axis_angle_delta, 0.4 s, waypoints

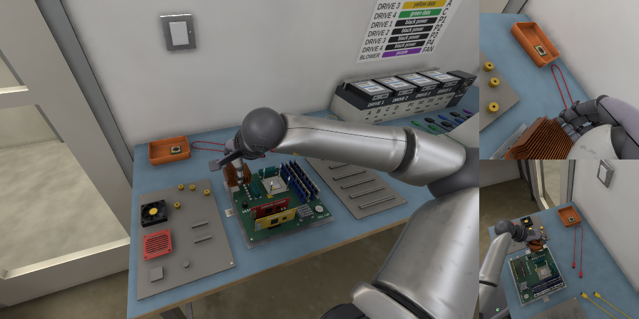R 451 -220 105, 0 1 -100, 99 -15 0, 54, tips 13 5 105, 18 72 105, 3 72 105, -10 71 102. Base. Head -30 42. Camera 123 -44 475, 64 -37 -67, -50 -87 0

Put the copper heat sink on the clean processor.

position: -2.9 -10.6 -0.7; rotation: -0.83 0.47 -0.32 0.5; gripper: 3.9; thumb: -0.1 2.9 -0.5; index: 0.0 -1.7 -0.2; middle: 0.1 -0.9 -0.1; ring: 0.0 -0.4 0.0
base: 0.0 0.0 0.0
head: -0.1 0.0
